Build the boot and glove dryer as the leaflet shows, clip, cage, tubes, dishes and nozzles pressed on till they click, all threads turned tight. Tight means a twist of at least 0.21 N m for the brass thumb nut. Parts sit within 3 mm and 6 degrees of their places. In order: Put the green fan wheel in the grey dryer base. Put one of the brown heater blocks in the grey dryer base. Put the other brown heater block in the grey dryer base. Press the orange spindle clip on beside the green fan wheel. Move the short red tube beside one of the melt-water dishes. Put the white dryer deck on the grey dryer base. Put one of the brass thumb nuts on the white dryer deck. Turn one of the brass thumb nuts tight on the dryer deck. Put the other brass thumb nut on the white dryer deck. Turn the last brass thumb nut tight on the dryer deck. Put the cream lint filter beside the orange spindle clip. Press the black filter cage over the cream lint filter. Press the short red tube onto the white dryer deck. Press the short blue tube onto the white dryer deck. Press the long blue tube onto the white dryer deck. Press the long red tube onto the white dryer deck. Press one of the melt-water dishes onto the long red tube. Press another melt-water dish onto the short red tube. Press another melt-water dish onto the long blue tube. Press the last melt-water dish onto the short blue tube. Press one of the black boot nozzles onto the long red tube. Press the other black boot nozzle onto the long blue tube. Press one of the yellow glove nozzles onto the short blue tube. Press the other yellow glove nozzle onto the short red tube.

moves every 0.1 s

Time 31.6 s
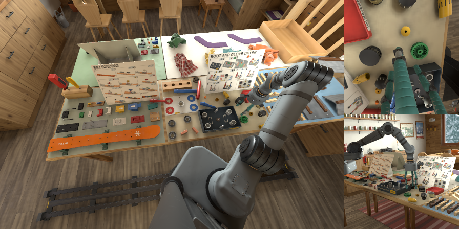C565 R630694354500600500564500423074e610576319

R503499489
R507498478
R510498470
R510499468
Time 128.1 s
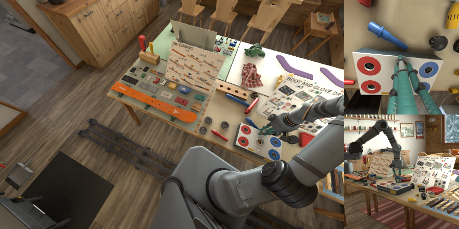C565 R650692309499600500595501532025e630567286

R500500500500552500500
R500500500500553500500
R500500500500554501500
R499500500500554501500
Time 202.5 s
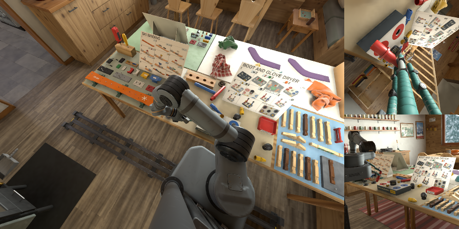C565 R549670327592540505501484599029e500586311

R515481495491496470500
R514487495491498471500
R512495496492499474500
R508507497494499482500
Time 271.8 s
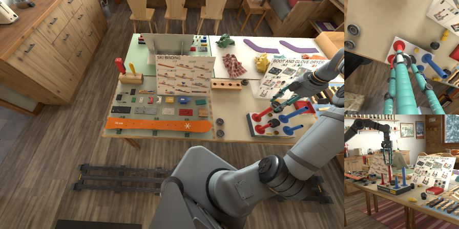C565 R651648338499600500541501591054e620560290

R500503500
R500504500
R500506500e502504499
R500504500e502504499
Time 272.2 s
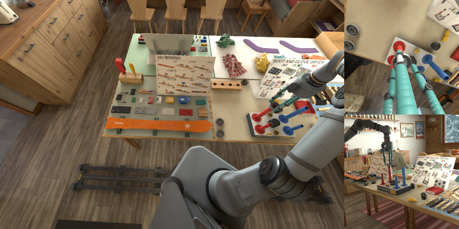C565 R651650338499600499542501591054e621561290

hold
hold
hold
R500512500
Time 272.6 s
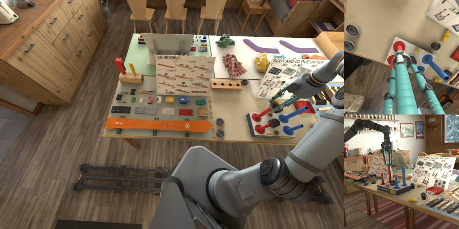C565 R651651338499600500542500591054e621561290

R500525500
R500533501
R500536501
R500538500
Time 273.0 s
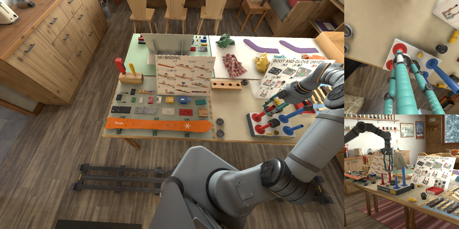C565 R651666338499600499542501591054e623566292

R500538500
R500537500
R500536500
R500533500
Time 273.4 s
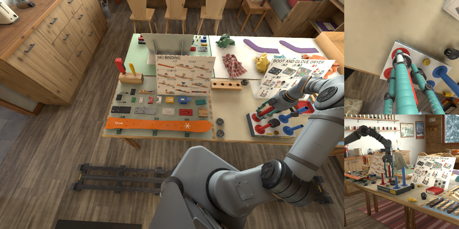C565 R651683338499600499542501591054e626574296

R500528501
R500520501
R500513501
R500509501
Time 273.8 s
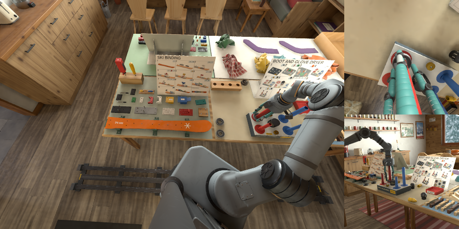C565 R652689338499600500542501591054e628579299

R500508501
R500503501
R500498501
R500497501
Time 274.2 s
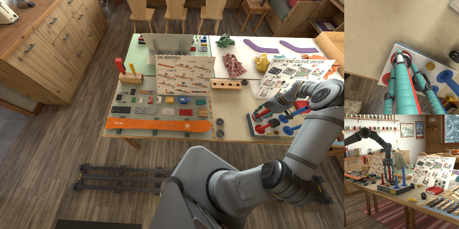C565 R651688337499600499542501591054e626579298

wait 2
R500499501
R500500501500500500511
hold
R500501501
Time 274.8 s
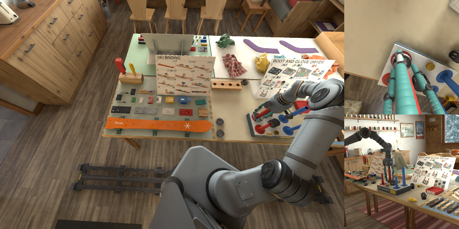C565 R651688338499600499542501591060e626579298

hold
R500498499
R500487499
R500475500
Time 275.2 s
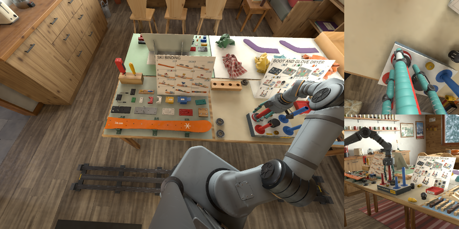C565 R651686338499600499542501591066e626577297

R500461500e494481489
R500451499
R500447499
R499447500
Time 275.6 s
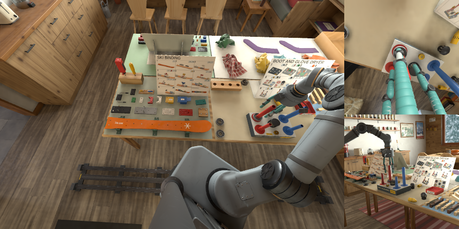C565 R651666338500600500542500591066e623567292

R497449499
R493454497499500500508
R481472492
R467492487
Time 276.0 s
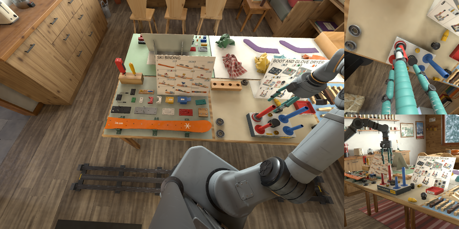C565 R647647336500600500542500591072e617558287

R458507484
R454514482500500501500
R452516481
R452517481
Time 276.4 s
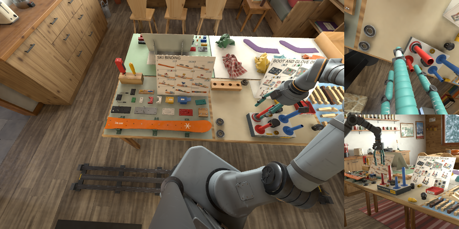C565 R628652328500600500542500591074e608550279

R452517481
R452517481
R452516482e481496491
R452516482e481498493
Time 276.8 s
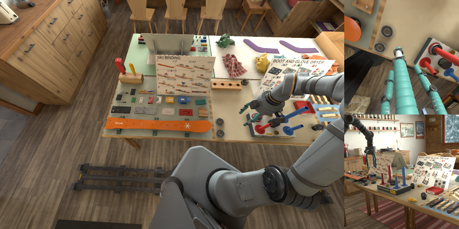C565 R606660319500600500542500591074e598547275

R453518481e481499497
R455521482
R465531487
R477542492
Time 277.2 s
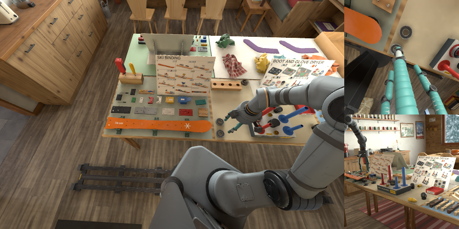C565 R588670312501600500542500591074e590549277

R489549496
R497549500
R501539501
R501526500
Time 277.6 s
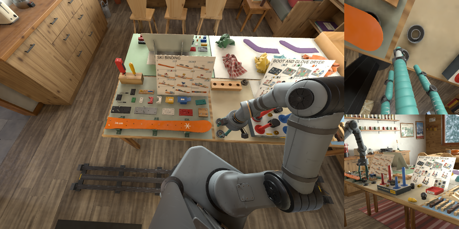C565 R585691310500600499542501591074e587561290

R501513500
hold
R500500501
hold
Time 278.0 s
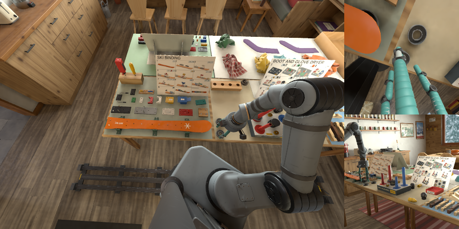C565 R585694310500600499542501591074e587564292

R500502500
R502511499
R503520498
R502523499
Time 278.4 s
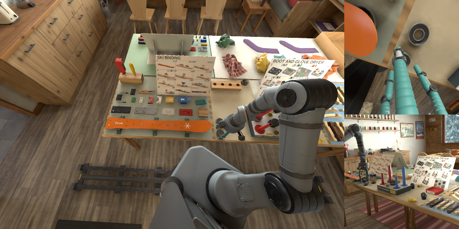C565 R586700310500600499542501591074e588567295

R501520500
R500512500e499511503
Re499503499
hold
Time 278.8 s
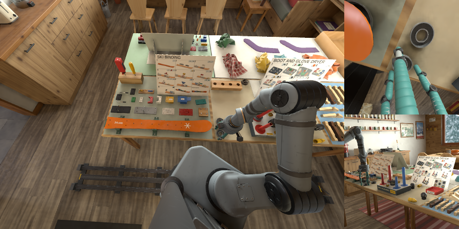C565 R586703310500600500542500591074e587572297

R500499499500500500466
hold
R500500500
hold
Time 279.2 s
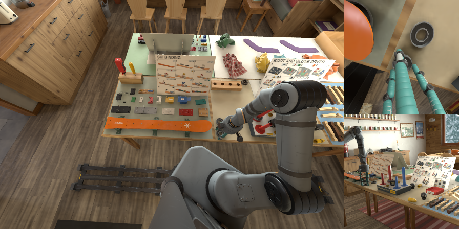C565 R586703310500600500542500591058e587571297

hold
hold
hold
hold
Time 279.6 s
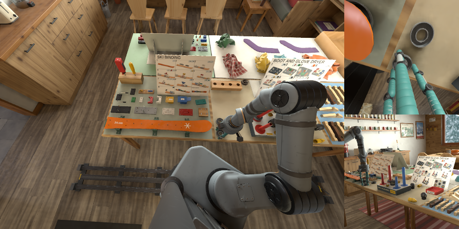C565 R586703310500600500542500591057e587571297

R501499500
R502489500
R505478500
R513469501
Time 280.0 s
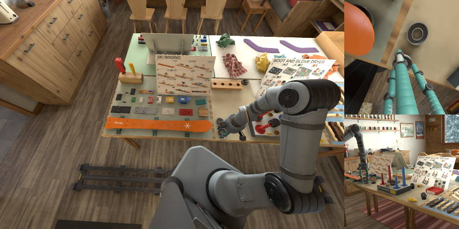C565 R588696310500600500542500591056e589567294

R523465501
R533466502
R539470502499500499500
R542475503
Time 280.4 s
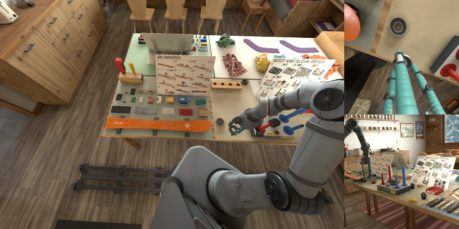C565 R602682311499600499542501591056e598557284

R544477503
R544477503
R544478502
R544478503
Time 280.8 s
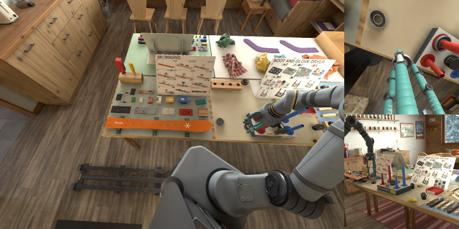C565 R621672312499600499542501591056e607553277

R544478503
R543478503
R544479503
R543484503
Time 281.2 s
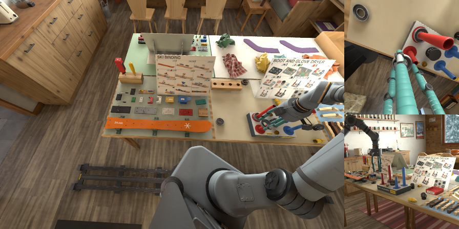C565 R641662314499600499542501591056e615553274

R540491503
R528502502
R514510501
R505508501
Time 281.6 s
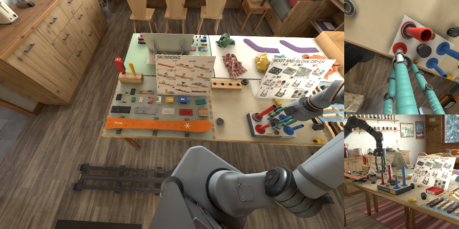C565 R651664315499600499541501591056e621556275

R501503500500501499500
hold
R500500500
hold
R499503502
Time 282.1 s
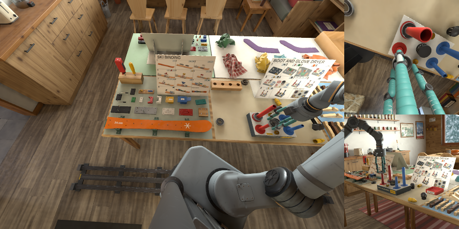C565 R651664315500600499542501591056e622557276

R498507503501500501500
R498506503
R500504501
R500504500
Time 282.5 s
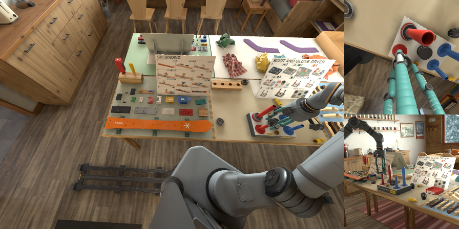C565 R650666316499600500542501591056e622558277

R500505499
hold
R500501500
hold
hold
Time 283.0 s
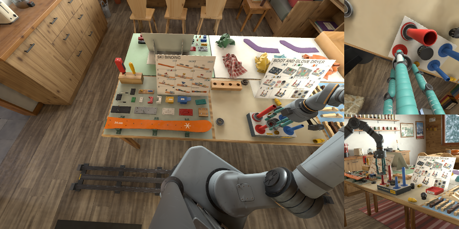C565 R650668315499600500542500591056e623558277

R500509500
R500519500
R500526500
R500529501
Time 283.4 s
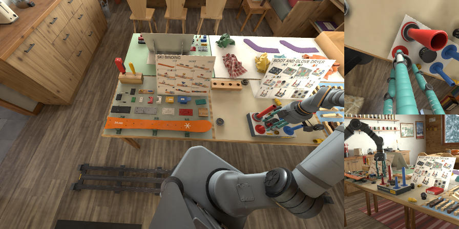C565 R650675315499600500542501591056e625562280

R500530501
R500529500
R500524500
R500518500e505513504
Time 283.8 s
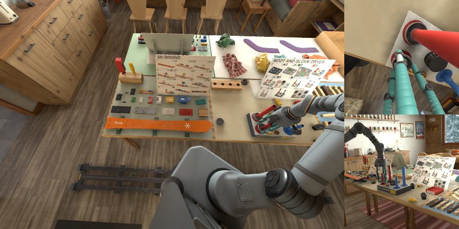C565 R650688315499600500542501591056e628569284

R500513500e503510501
R500509500e502508500
R500509501e502508502
hold
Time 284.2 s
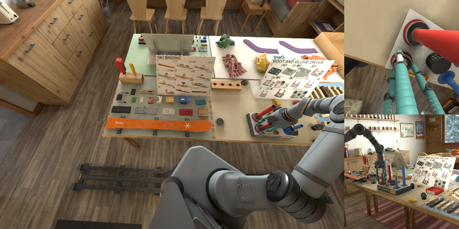C565 R651690316499600500542500591056e629572285

R500504501
R500499501
R500497501
hold
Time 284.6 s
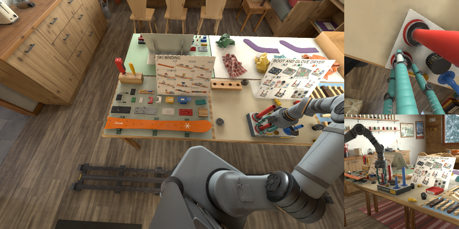C565 R650690315499600500542501591056e628571283

hold
R500499501
R500500501500500500510
hold
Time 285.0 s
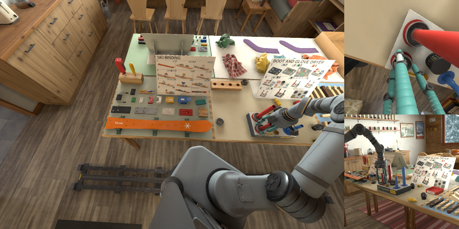C565 R650690316499600500542500591062e628572284

R500501500
hold
R500498499
R500489499
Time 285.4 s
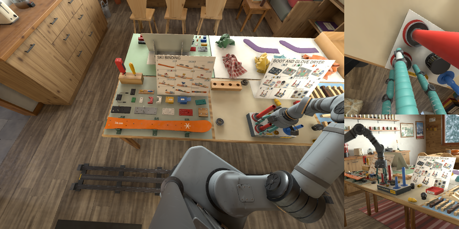C565 R650689316499600500542501591067e628571284

R500478500
R499464500
R498456500
R494454501
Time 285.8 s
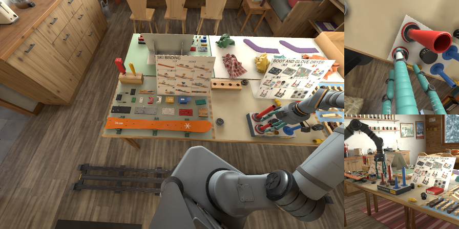C565 R650673316499600500542500591066e625562279

R487457503499500500507
R473473508
R462492511
R457509513
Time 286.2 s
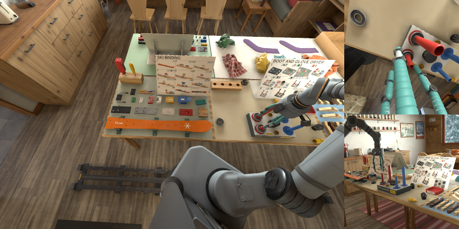C565 R637664319500600500542500591073e616554277

R457519513
R458524513
R458524513
R458524512
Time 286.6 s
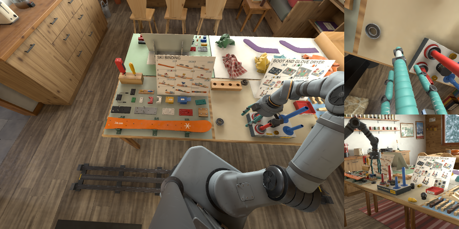C565 R618674325500600499542501591073e608556285

R457524512
R458524512501500501500
R458523512e479516518
R459523512
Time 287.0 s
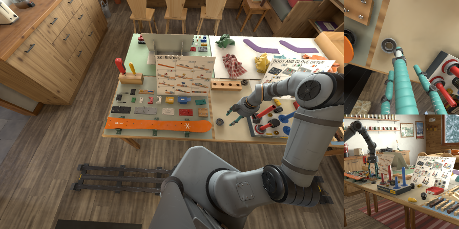C565 R599686330500600499543501590073e598562295

R463521511
R471517509
R480511507
R490505503
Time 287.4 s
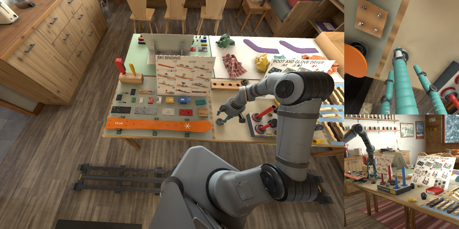C565 R588692333500600499543501591073e590568301

hold
hold
hold
hold
hold
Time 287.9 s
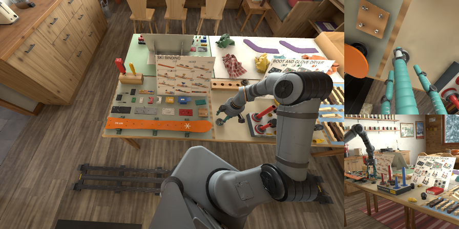C565 R588692333500600500542500591074e589568302

R502511499
R504521498
R503524499
R501520500500500500500
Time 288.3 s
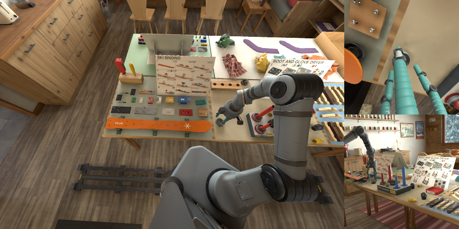C565 R589700332499600499543501591073e590573305

R500512500
hold
hold
R500499500500500500466
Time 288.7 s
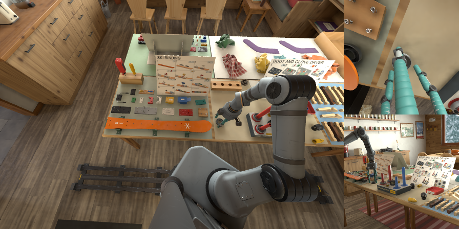C565 R589703332500600499543501591073e590576306

hold
hold
hold
hold
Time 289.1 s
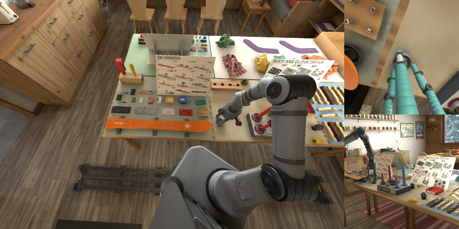C565 R589703332500600499543501590056e590575306

hold
hold
hold
R500499500
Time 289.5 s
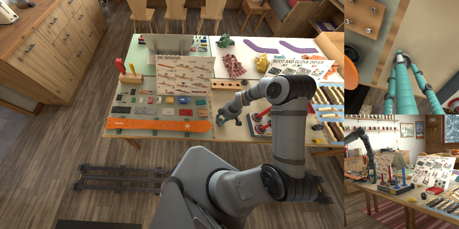C565 R589703332500600499543501590055e590575306

R500489500
R500475500
R500462499
R500453499
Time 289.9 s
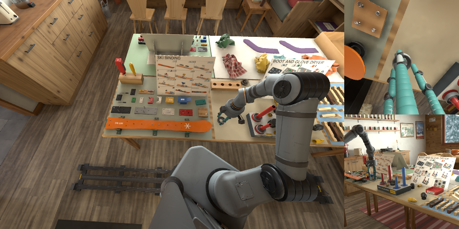C565 R589692332499600500542500591055e590568301

R500449500
R500449500
R500450500
R500453500
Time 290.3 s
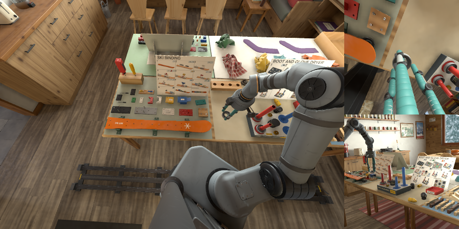C565 R589669332499600500542500591055e590554290

R500463500
R500475500499500499500
R500488500
hold
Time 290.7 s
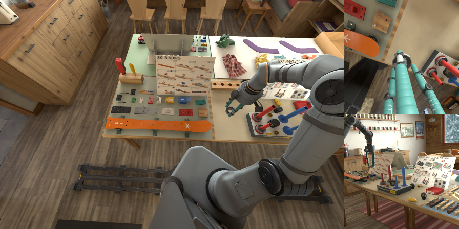C565 R589658332500600499542501591055e590549285

hold
hold
B500499499
B503495491
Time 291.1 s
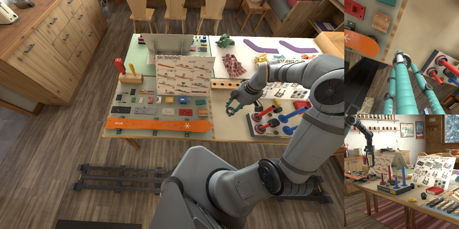C565 R589658332500600499542501591055e590549285

B509487477
B515477461
B521470447
B526466438
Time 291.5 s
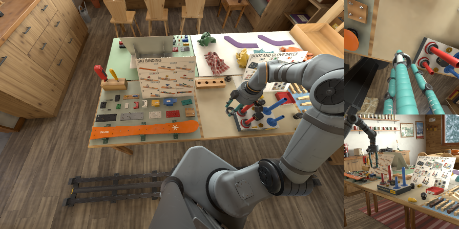C565 R589658332500600499542501591055e586549286

B529465434
B531467434
B530471439
B526477449
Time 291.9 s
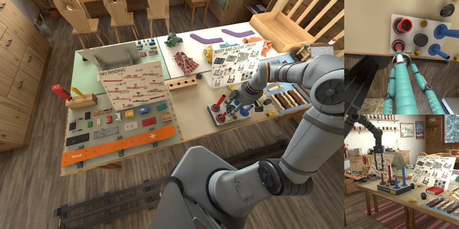C565 R588658332499600499542501591055e586549285

B519484463
B511491478
hold
hold
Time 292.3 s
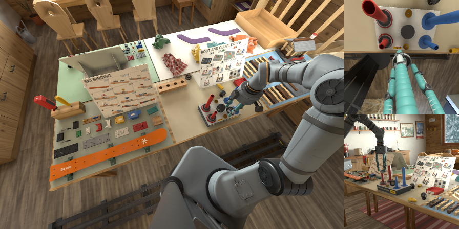C565 R589658332500600499542501591055e590549285

hold
hold
hold
hold
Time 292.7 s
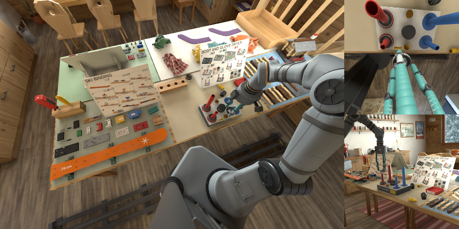C565 R589658332500600499542501591055e589549285

hold
R504492509500499500500
R511484519500498500500
R517482531500497500500
